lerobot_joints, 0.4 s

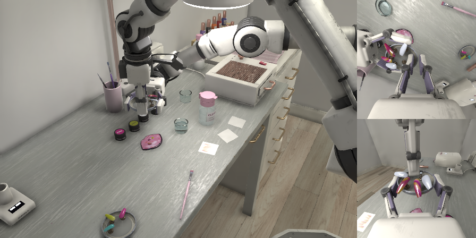R joints 93 -19 35 88 -94 57, 608 163 142, -40 91 -1, 91 40 0, 75. L joints 141 -9 92 10 -48 33, 591 185 162, 1 -2 -100, -56 83 -2, 13. Torso joints 537. Camera 126 733 610, 45 -69 -56, -84 -54 0
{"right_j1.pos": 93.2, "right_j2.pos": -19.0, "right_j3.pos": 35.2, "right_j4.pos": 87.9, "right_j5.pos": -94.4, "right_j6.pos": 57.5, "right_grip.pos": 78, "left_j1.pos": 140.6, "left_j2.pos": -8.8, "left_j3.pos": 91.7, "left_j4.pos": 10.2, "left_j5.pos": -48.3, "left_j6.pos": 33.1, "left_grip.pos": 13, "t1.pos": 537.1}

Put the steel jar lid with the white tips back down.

{"right_j1.pos": 93.2, "right_j2.pos": -19.0, "right_j3.pos": 35.1, "right_j4.pos": 88.0, "right_j5.pos": -94.5, "right_j6.pos": 57.5, "right_grip.pos": 68, "left_j1.pos": 140.4, "left_j2.pos": -8.8, "left_j3.pos": 91.7, "left_j4.pos": 10.2, "left_j5.pos": -48.3, "left_j6.pos": 33.1, "left_grip.pos": 0, "t1.pos": 537.1}
